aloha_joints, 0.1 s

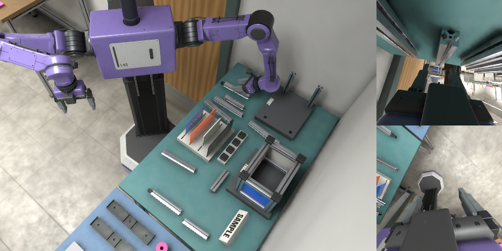R joints 150 64 57 128 -19 -116 96, 357 -229 342, 0 0 -100, 0 -100 0, 94. L joints 139 50 -47 104 8 -75 10, 110 486 56, -55 -54 -64, 70 -71 0, 51. Torso joints 824. Base. Camera 1058 65 1239, -53 9 -84, 15 99 1
[2.424, 0.870, -0.821, 1.817, 0.145, -1.301, 0.173, 0.54, 2.623, 1.124, 0.998, 2.234, -0.333, -2.018, 1.675, 1.00, 0.824, 0.000, 0.000, 0.000]

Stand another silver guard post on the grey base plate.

[2.352, 0.934, -0.750, 1.768, 0.113, -1.265, 0.185, 0.54, 2.623, 1.126, 0.998, 2.235, -0.333, -2.019, 1.674, 1.00, 0.824, 0.000, 0.000, 0.000]
